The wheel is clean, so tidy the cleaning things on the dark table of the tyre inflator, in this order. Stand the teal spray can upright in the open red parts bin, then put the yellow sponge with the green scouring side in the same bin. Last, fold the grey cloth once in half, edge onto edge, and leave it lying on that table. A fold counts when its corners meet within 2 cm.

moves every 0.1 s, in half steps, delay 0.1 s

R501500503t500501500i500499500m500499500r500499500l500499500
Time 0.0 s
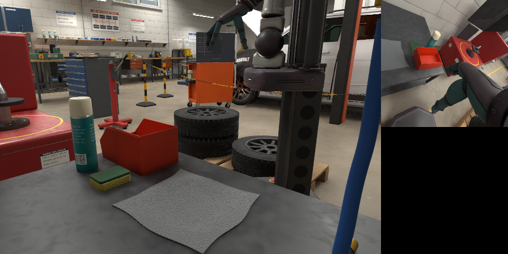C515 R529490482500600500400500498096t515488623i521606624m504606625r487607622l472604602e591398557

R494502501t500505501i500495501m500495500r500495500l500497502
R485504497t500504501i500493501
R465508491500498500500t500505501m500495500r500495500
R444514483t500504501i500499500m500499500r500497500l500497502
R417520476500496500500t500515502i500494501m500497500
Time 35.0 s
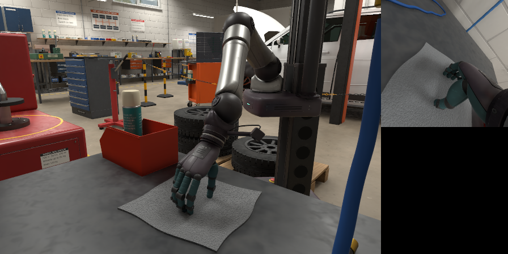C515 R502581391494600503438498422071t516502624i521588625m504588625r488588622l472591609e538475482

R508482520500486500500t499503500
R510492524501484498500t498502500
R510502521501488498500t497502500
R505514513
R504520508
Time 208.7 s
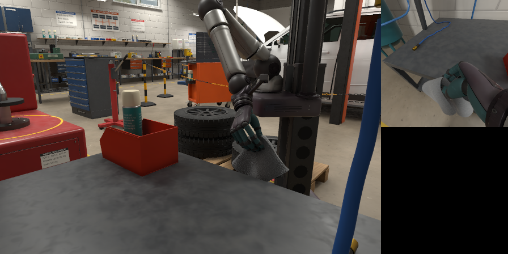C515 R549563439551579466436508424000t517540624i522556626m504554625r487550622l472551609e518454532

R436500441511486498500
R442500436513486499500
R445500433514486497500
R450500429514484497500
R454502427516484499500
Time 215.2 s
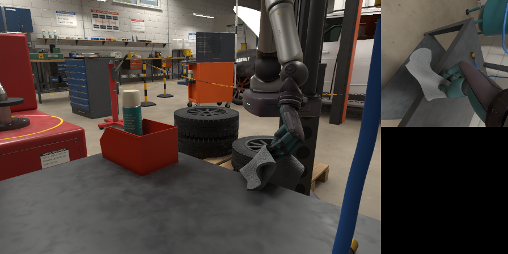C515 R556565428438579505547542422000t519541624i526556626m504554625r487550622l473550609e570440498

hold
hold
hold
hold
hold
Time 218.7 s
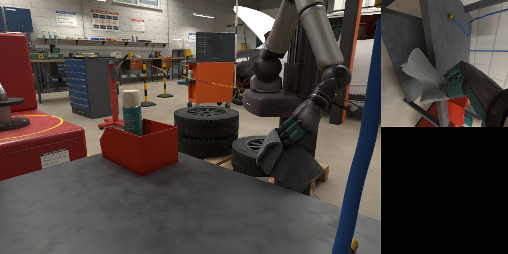C515 R569561437448577537458515410000t518541624i521556626m504554625r487549622l472550609e591443493

R504498498494546508500
R504500498495546507500
R504500498495540507500
R501500498495536507500
R501498498497526505500
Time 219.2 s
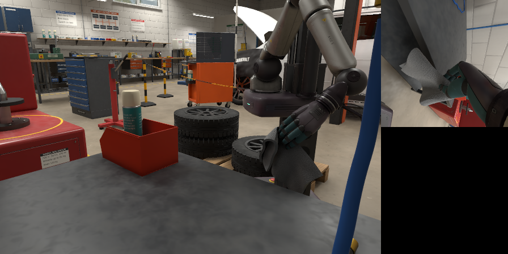C515 R570561437458576549432509427000t518541624i521556626m504554625r487549622l472550609e592449487

R500498500498518503500
hold
hold
hold
hold
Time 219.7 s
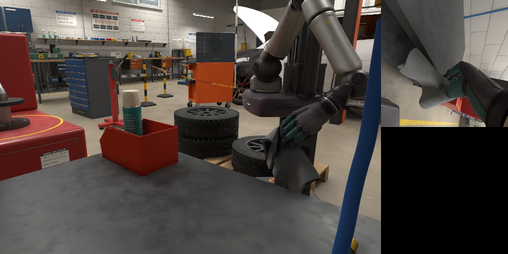C515 R571561437461576552425507434000t518541624i521556626m504554625r487549622l472550609e593450485

hold
hold
hold
hold
hold
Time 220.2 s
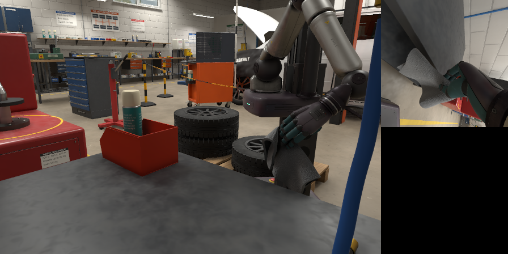C515 R571561436461576552425507434000t518541624i521556626m504554625r487549622l472550609e593450485

hold
hold
hold
hold
hold
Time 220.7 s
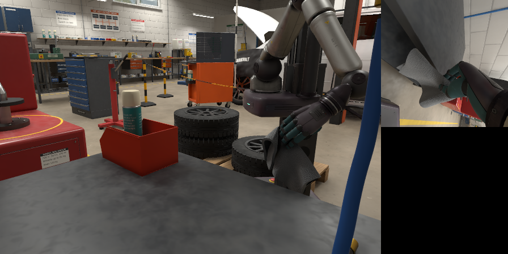C515 R571561436461576552425507434000t518541624i521556626m504554625r487549622l472550609e593450485

hold
hold
hold
hold
hold
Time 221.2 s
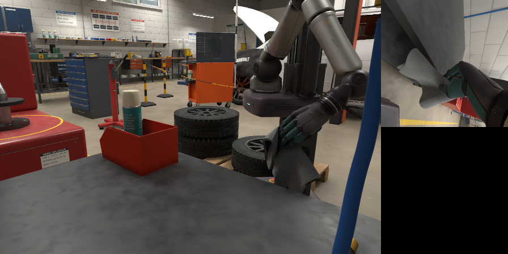C515 R571561436461576552425507434000t518541624i521556626m504554625r487549622l472550609e593450485

R500498500
R499488502t501529486i499481492m501491496
R498476503t502533482i499478490m501490495
R495452504
R492430504
R486412500
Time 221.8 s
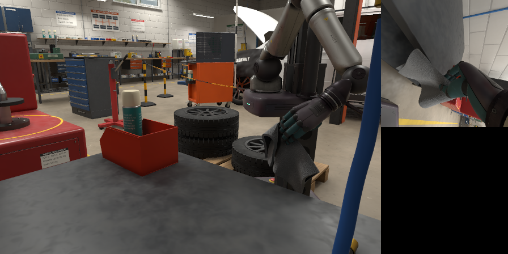C515 R570555437461576552425507434000t517542624i519556626m505554625r487549622l472550609e592447489

R478406497
R464412485
R450424470
R436444456
R425464446
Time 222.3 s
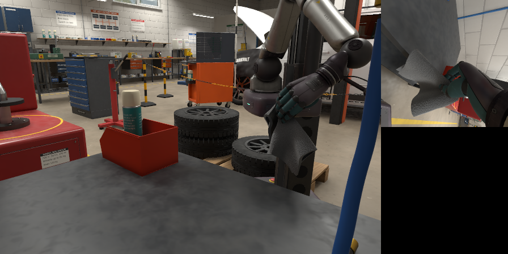C515 R563538432462576552425507434000t517542624i519557626m505554625r487549622l472550609e588441495

R420480440
R419490437
R418494436
R418496436
R421496438
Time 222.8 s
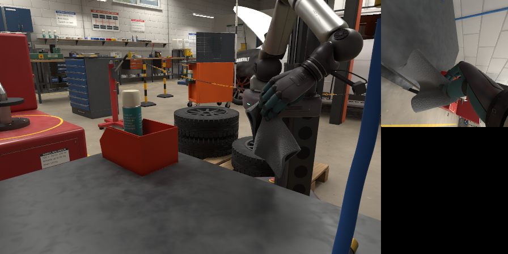C515 R549536421462576552425507434000t517542624i519557626m505554625r487549622l472550609e583445490

R426496442
R440496454
R457496468
R475498483
R488498492
